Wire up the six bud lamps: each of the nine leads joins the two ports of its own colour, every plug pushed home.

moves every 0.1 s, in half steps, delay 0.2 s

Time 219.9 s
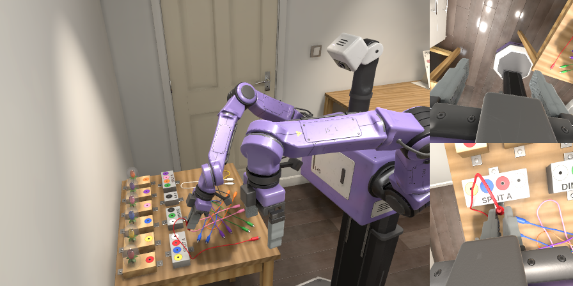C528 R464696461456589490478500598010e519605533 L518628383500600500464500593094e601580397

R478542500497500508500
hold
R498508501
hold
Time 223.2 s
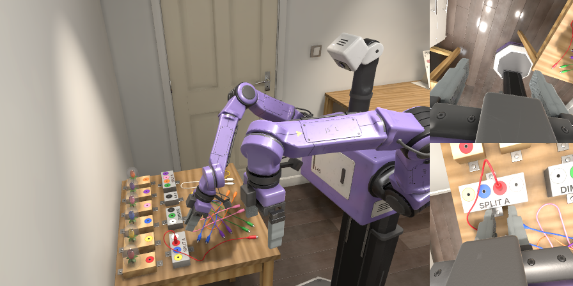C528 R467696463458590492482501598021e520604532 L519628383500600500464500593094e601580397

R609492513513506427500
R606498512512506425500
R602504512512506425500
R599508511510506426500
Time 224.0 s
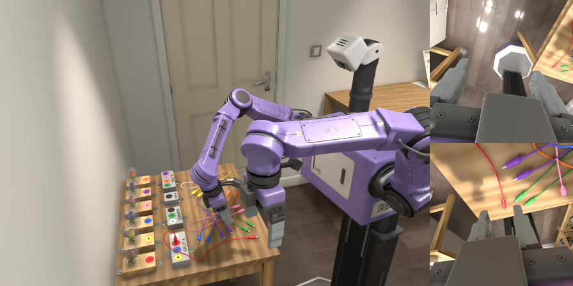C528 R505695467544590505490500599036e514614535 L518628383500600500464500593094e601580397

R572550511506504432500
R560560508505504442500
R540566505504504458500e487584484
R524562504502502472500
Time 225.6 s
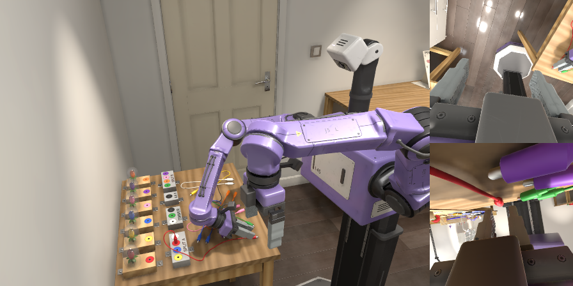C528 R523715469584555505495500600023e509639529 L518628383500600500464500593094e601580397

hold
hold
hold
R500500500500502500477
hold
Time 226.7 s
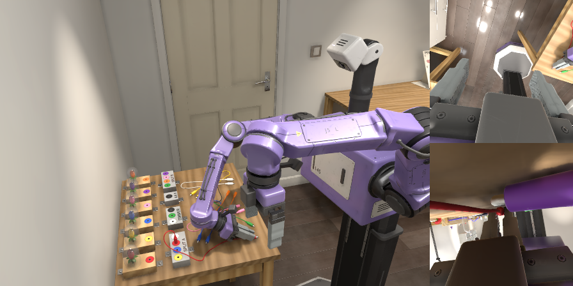C528 R523718469584555504496500600010e510641528 L518628383500600500464500593094e601580397

R472428489496490538500e505420515
R459420485495486549500
R442418478494482559500
R429422475491478563500
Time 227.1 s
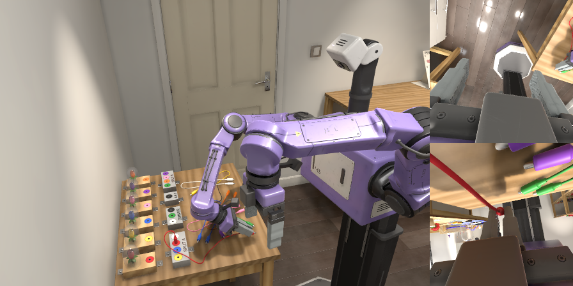C528 R519708467572569507491500600010e510629530 L518628383500600500464500593094e601580397

R421428472488478566500
R416436470487476567500e528428502
R409442469484476566500
R402450469480476563500
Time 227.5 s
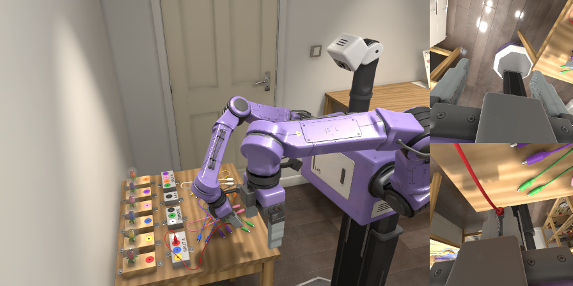C528 R506696463539592509478500597010e515614530 L518628383500600500464500593094e601580397

R394456468478478560500
R387464467478478555500e509482509
R380472466479478553500e502498508
R376480466479478548500e494512505
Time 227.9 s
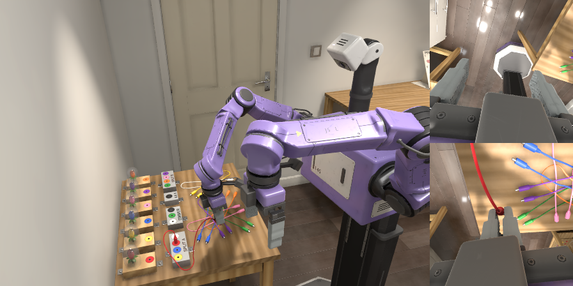C528 R488688457503600501464500593010e518607531 L518628383500600500464500593094e601580397

R371488466479480544500e489522501
R368494468478480540500e483532497
R365502467478482536500e480544492
R365514467478482533500e479556486
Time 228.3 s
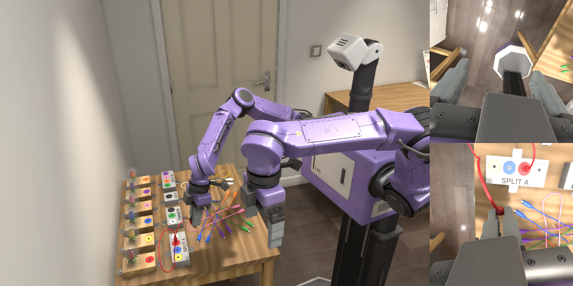C528 R469685452480597490454500589010e517609531 L518628383500600500464500593094e601580397

R368534468480482532500e479568479
R376554470481484529500e479582475
R396576476483488524500
R422592483487490518500
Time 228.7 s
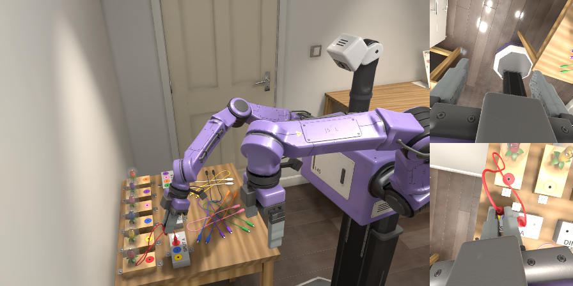C528 R444689446462589474443500582010e513621527 L518628383500600500464500593094e601580397

R451592491490494512500
R474578497
R490552498497500504500
hold
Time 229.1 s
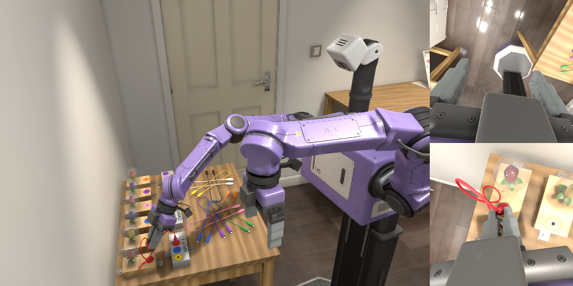C528 R433703443456583466439500579010e511634522 L518628383500600500464500593094e601580397

hold
hold
R501502502
hold
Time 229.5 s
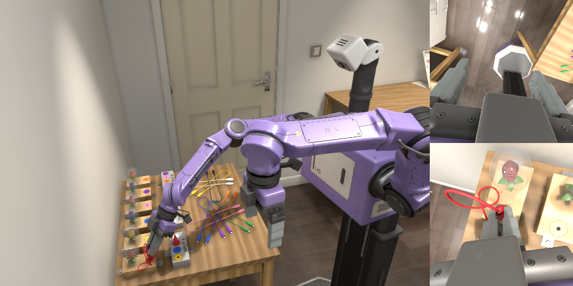C528 R433706443455583466440500580010e511636522 L518628383500600500464500593094e601580397

hold
hold
R501500502
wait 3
R499504498
R499508498
R501514497
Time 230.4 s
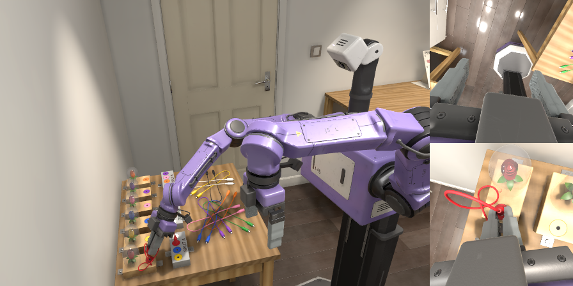C528 R433706444455583466440500580010e511636522 L518628383500600500464500593094e601580397

R499516498
R500522500
R500526500
R498530501
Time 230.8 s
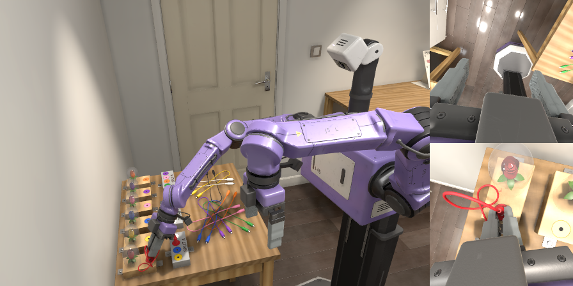C528 R433709443455583466440500580010e511637521 L519628383500600500464500593094e601580397

R498534501500500500500
R498532501
hold
R498526501
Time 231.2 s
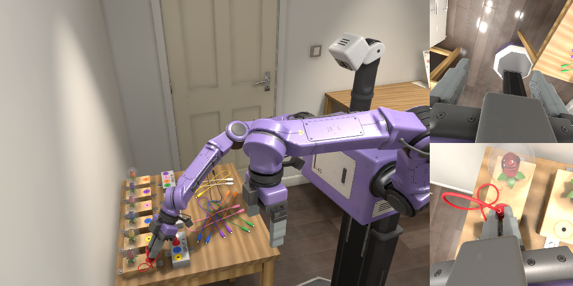C528 R433710443454581465440500580010e511638521 L520628383499600500464500593094e601580397

hold
hold
R499512503502500499500
R499502503500500500511
hold
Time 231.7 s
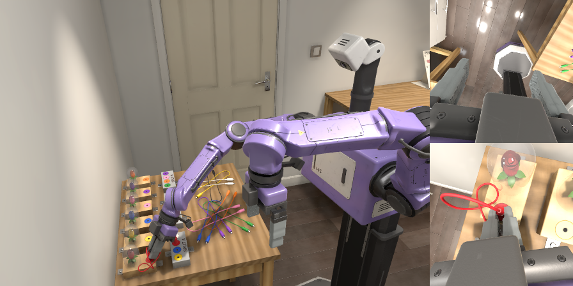C528 R433711443453581465440500580010e511638521 L519628383499600500464500593094e601580397

R499498503
hold
R504492503
R511474508501504497500e498478514
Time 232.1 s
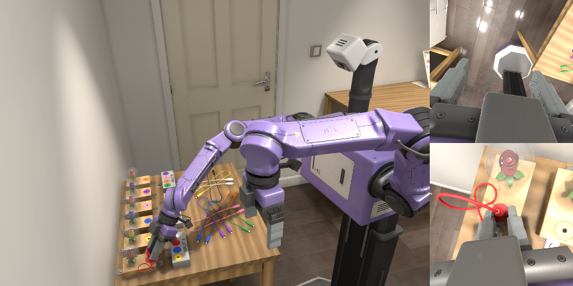C528 R433711443454581465440500580021e511637522 L518628383500600500464500593094e601580397

R519452515504510496500e500456522
R532432524507524487500
R546426533513540480500
R551436535513556473500
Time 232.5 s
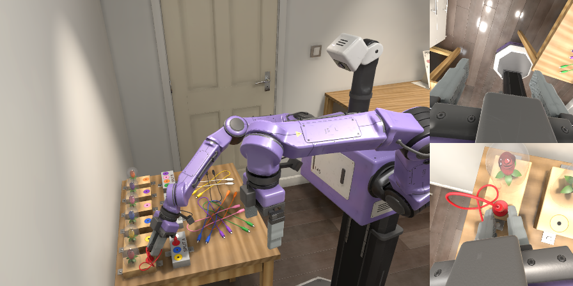C528 R435704446454583469444500583021e511631525 L518628383500600500464500593094e601580397

R553450534514564466515
R548468530513570462500
R544480530509572460500
R542488526505572457500
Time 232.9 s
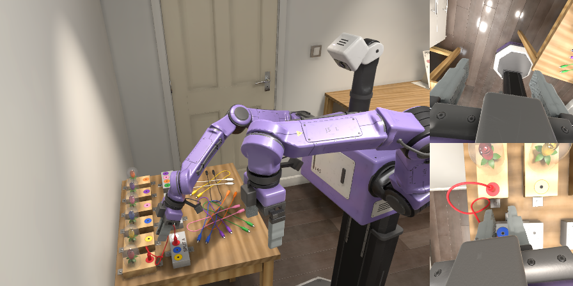C528 R444695451463592490477501597021e514621521 L519628383500600500464500593094e601580397

R542490526501570457500e504524471
R541494524496570457500
R541498524492570457500
R537500524486568458500
